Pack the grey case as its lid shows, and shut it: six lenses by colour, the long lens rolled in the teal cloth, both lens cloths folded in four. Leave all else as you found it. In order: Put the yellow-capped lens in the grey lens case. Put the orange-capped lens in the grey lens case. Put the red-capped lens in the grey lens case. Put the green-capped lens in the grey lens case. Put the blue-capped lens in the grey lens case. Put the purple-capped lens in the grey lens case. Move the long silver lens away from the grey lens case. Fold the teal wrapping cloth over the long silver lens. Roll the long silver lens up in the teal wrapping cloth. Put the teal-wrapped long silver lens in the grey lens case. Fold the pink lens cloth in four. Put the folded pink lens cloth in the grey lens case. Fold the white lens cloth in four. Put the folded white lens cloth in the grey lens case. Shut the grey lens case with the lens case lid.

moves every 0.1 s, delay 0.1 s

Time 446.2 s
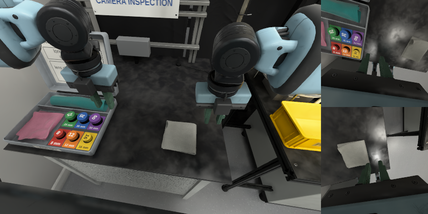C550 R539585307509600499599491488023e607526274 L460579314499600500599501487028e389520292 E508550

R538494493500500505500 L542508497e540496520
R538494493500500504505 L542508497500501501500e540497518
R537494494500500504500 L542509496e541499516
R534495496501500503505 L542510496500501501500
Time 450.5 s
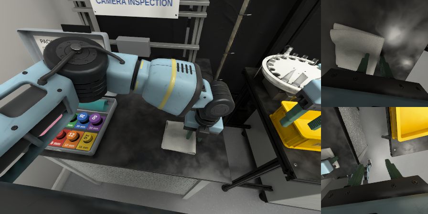C550 R588579300500600500599500487061e635532239 L528619309492600502598508483031e459540305 E508550

L499504500
L499504500500500500497
hold
L498503500500500500497
hold
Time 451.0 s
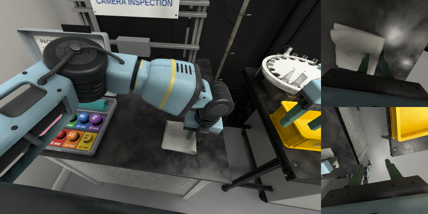C550 R588579300500600500599500487061e635532239 L528619309492600502598508483025e458540305 E508550

L498503500500500500497
L497503501
L497503501499500500497
hold
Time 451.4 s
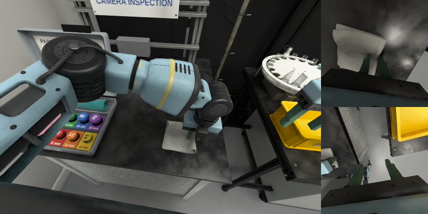C550 R588579300500600500599500487061e635532239 L527619309492600501598508483021e457540305 E508550

L498504500500500500496
L497504500
L497503501500500500496
hold
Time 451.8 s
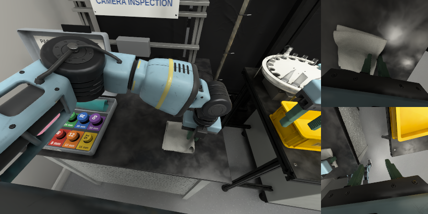C550 R588579300500600500599500487061e635532239 L526619310492600502598508483015e457540305 E508550

L498504500500500500496
L498504500
L498503501500500500497
L497503501
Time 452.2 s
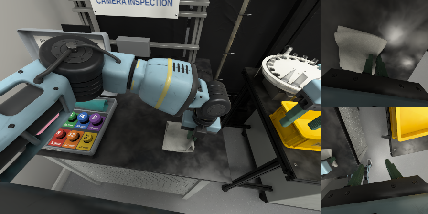C550 R588579300500600500599500487061e635532239 L526618310492600502598508483009e456540305 E508550

L498504501499500500497
L498504501
L497503500
hold
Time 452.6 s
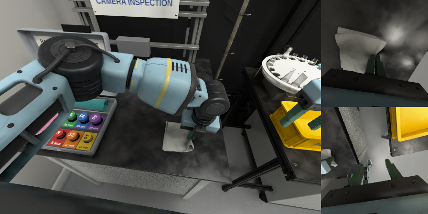C550 R588579300500600500599500487061e635532239 L525618310492600501598508483004e456540306 E508550

L498504500
hold
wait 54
L498500500
L497496501
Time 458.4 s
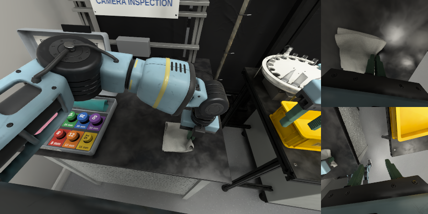C550 R588579300500600500599500487061e635532239 L525618310492600501598508483003e455540306 E508550

L496489501500499499500
L494483501
L491480501499500498500
L489480501499500498500
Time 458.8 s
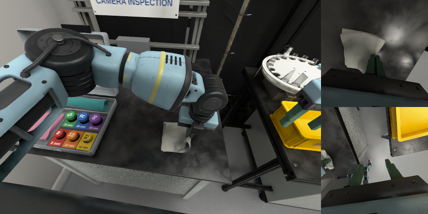C550 R588578300500600500599500487061e635532239 L522612310494600501598506483003e451536306 E508550

L488480502
L488480501500499499500
L487480501500499498500e482486501
L486482501e481486501
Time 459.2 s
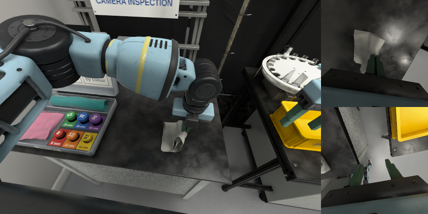C550 R588579300500600500599500487061e635532239 L517603311496600501599504484003e443531307 E508550

L486482502499500499500e482489500
Re500499499 L486482501499499499500e482490500
L486482501500499499500
L485483501500499499500
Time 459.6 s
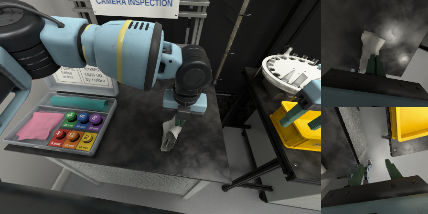C550 R588578300500600500599500487061e635532239 L511595311498600500599502485003e435526307 E508550

L485481501
L484483501499500499500
L483484501
L483484500500499500500
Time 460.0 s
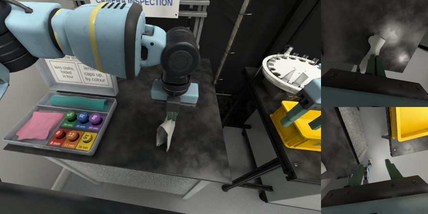C550 R588578300500600500599500487061e635532239 L504587311500600500599500486003e427522306 E508550

L483484500
L482485500
L482486500e482491495
L481486500e482490494
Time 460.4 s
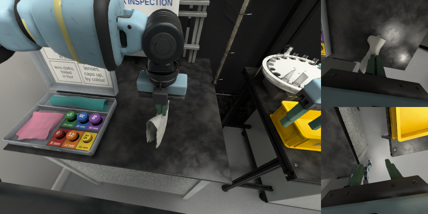C550 R588578300500600500599500487061e635532239 L496581311500600500599500487003e419519304 E508550

L481487500500499500500
L480488499
L480488500
L480489500
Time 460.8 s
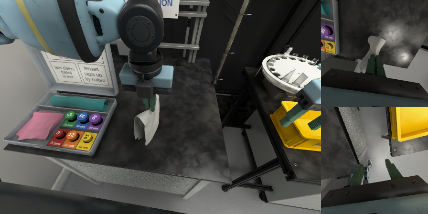C550 R588578300500600500599500487061e635532239 L487575311500600500599500488003e411517301 E508550

L481491500
L484492500
L489494500
L493496500
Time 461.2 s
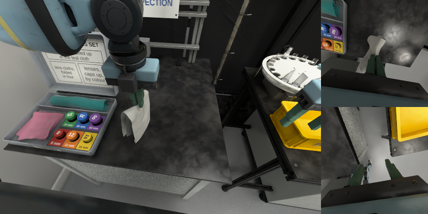C550 R588578300500600500599500487061e635532239 L481572311500600500599500488003e404516299 E508550

hold
hold
hold
hold
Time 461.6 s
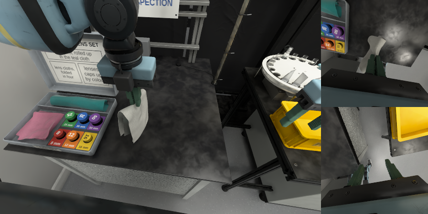C550 R588578300500600500599500487061e635532239 L480572311500600500599500487003e403516298 E508550

hold
hold
hold
L494499500
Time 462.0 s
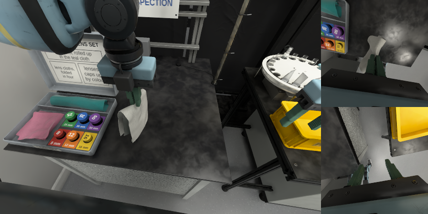C550 R588578300500600500599500487061e635532239 L480572311500600500599500488003e403516298 E508550

L487498501
L476496502e479499490
L467495503e472500486
L462495503e468502483
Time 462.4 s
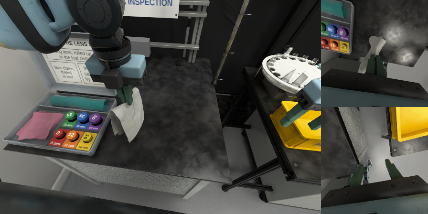C550 R588578300500600500599500487061e635532239 L470570312500600500599500488003e395516294 E508550

L460495503
L459495503
L460495503
L460496503
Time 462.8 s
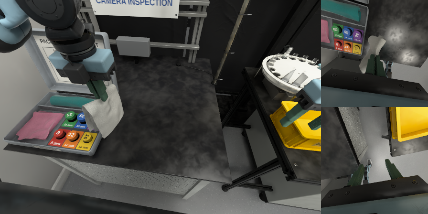C550 R588578300500600500599500487061e635532239 L453568313500600500599500487003e381520285 E508550

L459497504
L459499504
L460500504e476508476
L460500504
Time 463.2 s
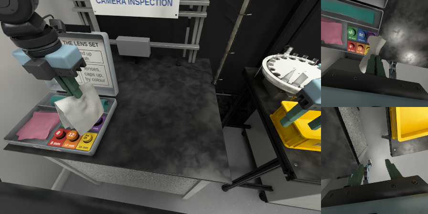C550 R588578300500600500599500487061e635532239 L435567314500600500599500487003e369524275 E508550

L460499504
L459500504500500501500
L459500504
L459500504
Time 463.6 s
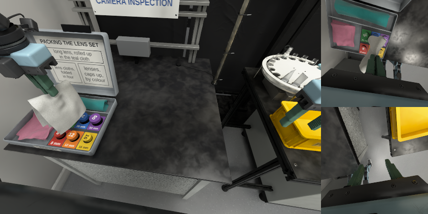C550 R588579300500600500599500487061e635532239 L418567316500600500599500487003e361529266 E508550

L460500504
L460500504
L459500505
L460501505
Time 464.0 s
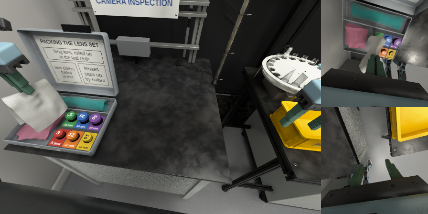C550 R588579300500600500599500487061e635532239 L400567318500600500599500487003e357534257 E508550

L460502504
L460503505
L460504506
L460504506
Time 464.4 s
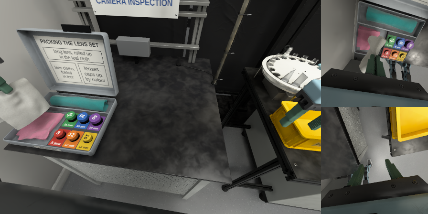C550 R588578300500600500599500487061e635532239 L382568320500600500599500487003e354537252 E508550

L460504505
L460505505
L461507506
L463512506
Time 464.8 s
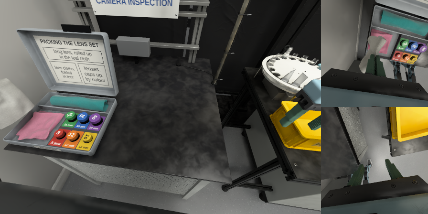C550 R588578300500600500599500487061e635532239 L365571322500600500599500487003e353539249 E508550

L464517505
L469522504
L474525504
L482520503
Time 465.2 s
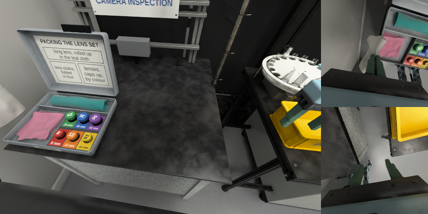C550 R588578300500600500599500487061e635532239 L351580324500600500599500487003e353540248 E508550

L489513502
L495506501
hold
hold
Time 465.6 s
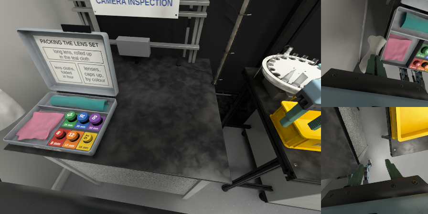C550 R588578300500600500599500487061e635532239 L348583324500600500599500487003e353541248 E508550

hold
hold
hold
hold
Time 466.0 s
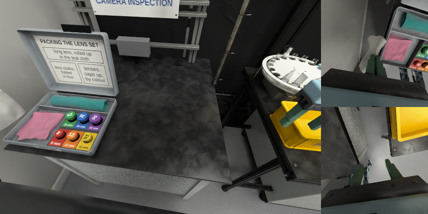C550 R588579300500600500599500487061e635532239 L348583324499600500599501487003e353541248 E508550

L500503500
L501508500500500501500
L502513499500500502500
L503516499500500503500
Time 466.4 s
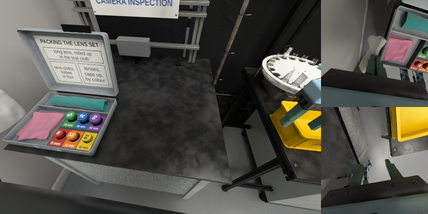C550 R588579300500600500599500487061e635532239 L349586324498600500599502487003e353541247 E508550

L503517499501500503500
L504517499501500503500
L505517499501500503500
L506516499500500503500
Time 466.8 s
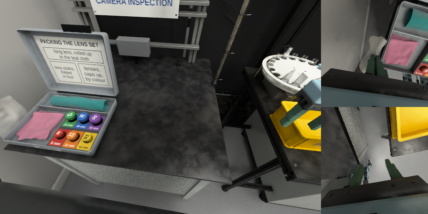C550 R588578300500600500599500487061e635532239 L351594324493600501599507487003e352543246 E508550

L508514499500500504500
L510513499501500505500
L512512499501500505500
L513510498501500505500
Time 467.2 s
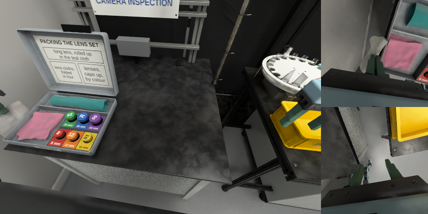C550 R588578300500600500599500487061e635532239 L355600323486599502598514487003e352543245 E508550

L514509498501500506500
L514508498501500506500
L515506498501500505500
L515506498501500505500
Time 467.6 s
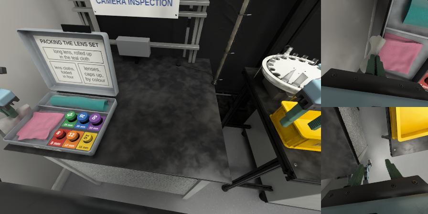C550 R588579300500600500599500487061e635532239 L361603322478598503597522487003e352544246 E508550

L515506498500500505500
L516505498500500505500
L516505498501500505500
L516505498501500505500
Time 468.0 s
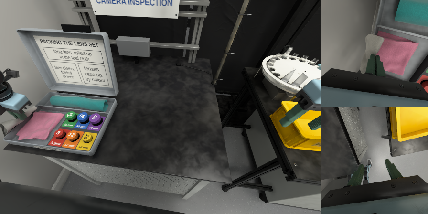C550 R588579300500600500599500487061e635532239 L368606322470595504595530488003e353544249 E508550

L515505497500500505500
L516505498500500504500
L516504498500500503500
L515504498500500502500
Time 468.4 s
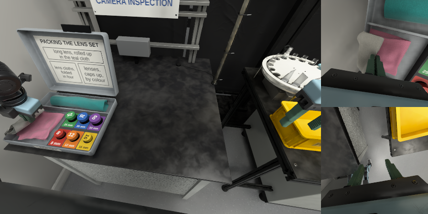C550 R588579300500600500599500487061e635532239 L374608321464593504593536488003e354544253 E508550

L511503498500500501500
L507501499500500501500
hold
L501500500
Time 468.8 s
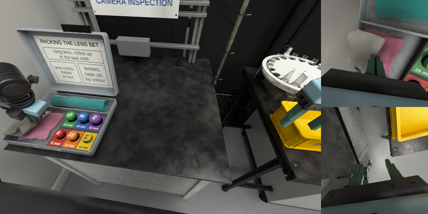C550 R588579300500600500599500487061e635532239 L378608320463593504592537488003e355545255 E508550

hold
hold
hold
hold
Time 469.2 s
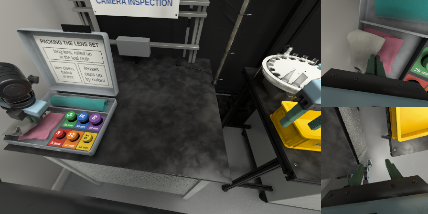C550 R588579300500600500599500487061e635532239 L378608320463593504592537488003e355545255 E508550

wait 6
L502501500
L504501500
L506502500
L508502500
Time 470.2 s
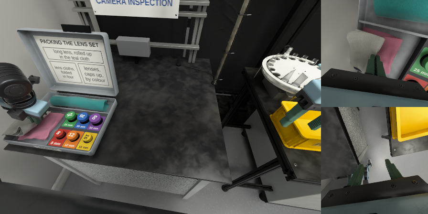C550 R588578300500600500599500487061e635532239 L379609320463593504592537488003e355545255 E508550

L509502500501500500500e502496506
L509502500e502496505
L508502499
L508503499
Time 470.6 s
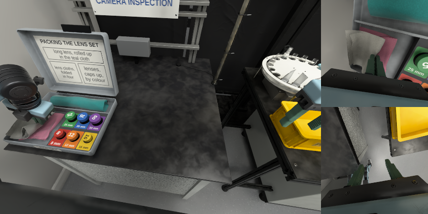C550 R588579300500600500599500487061e635532239 L383610320463593505592537488003e356544257 E508550

L509503500
L509503500
L508502499
L508502499
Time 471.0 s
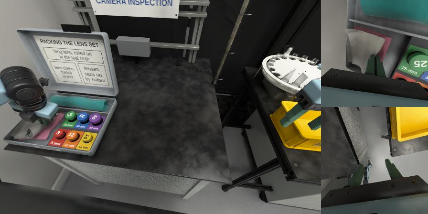C550 R588578300500600500599500487061e635532239 L386611320463593505592537488003e357544260 E508550

L508503499
L508503499
L506502499
L504501500
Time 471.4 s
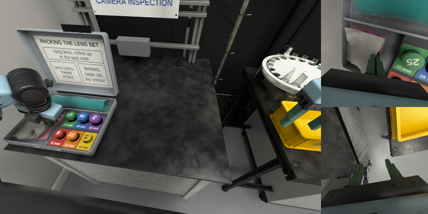C550 R588578300500600500599500487061e635532239 L390612319463593505592537488003e358544262 E508550

hold
hold
hold
L500500500500500500509
L500500500499500501523
